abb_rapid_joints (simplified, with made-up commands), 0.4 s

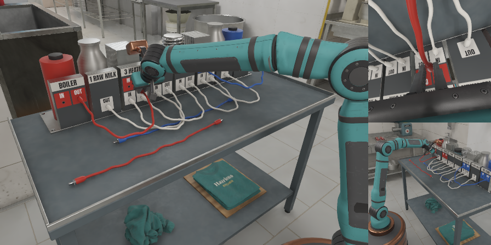R joints -48 11 91 -33 43 49, 687 569 136, 67 19 -72, -28 96 -1, 17. Camera -302 640 568, 84 -21 -51, -23 -97 2
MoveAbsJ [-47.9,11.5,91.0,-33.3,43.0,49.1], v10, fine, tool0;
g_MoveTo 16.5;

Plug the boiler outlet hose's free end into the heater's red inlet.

MoveAbsJ [-45.8,14.7,87.7,-26.1,38.3,37.3], v150, fine, tool0;
g_MoveTo 0.0;
